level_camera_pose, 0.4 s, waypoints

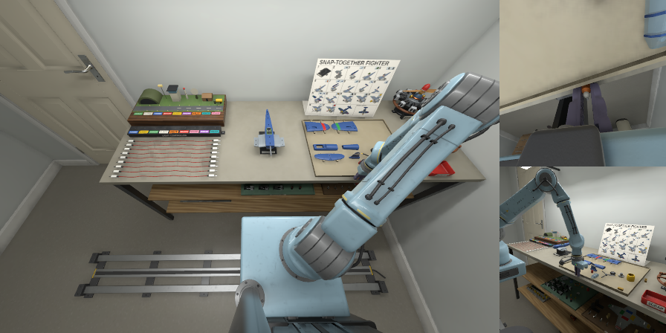R 515 705 378, 0 100 0, 99 0 -15, 11. Base. Camera 722, 0 85 53, 100 0 0
R629676344500600500599500485011 B500500500

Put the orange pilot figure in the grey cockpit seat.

R629669344500600500599500485000
